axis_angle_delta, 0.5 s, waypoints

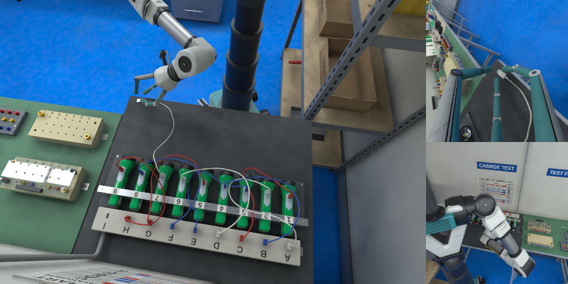R 60 -462 838, -36 -62 -69, 35 60 -72, 25, tips 0 -19 200, 16 10 200, -16 10 199. Base. Camera 668 -429 1594, -39 17 -91, 40 92 0

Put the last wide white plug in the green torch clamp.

position: 0.2 -0.5 -2.7; rotation: 0.02 -0.02 1.00 4.8; gripper: 2.5; index: 0.0 0.0 0.0; middle: 0.0 0.0 0.0
base: 0.0 0.0 0.0
